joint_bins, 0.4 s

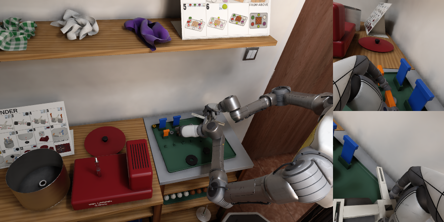R joints 45 42 -66 112 20 -87 92, 629 -148 912, 1 4 -100, 96 -27 0, 18, tips 15 28 133, 17 77 135, 7 48 68, -11 46 60. L joints 30 9 -51 84 -27 -78 139, 707 17 898, 64 -37 -67, -50 -87 0, 17, tips 15 -28 134, 16 -75 135, 7 -47 76, -11 -44 69. Torso joints 808. Base. Camera 176 842 1915, 46 -58 -67, -74 -67 7

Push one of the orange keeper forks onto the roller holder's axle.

128 128 128 128 128 128 128 9 128 128 128 128 128 128 128 128 128 128 128 128 128 128 128 128 128 128 128 4 128 127 128 128 129 129 128 128 125 128 128 124 128 128 128 128
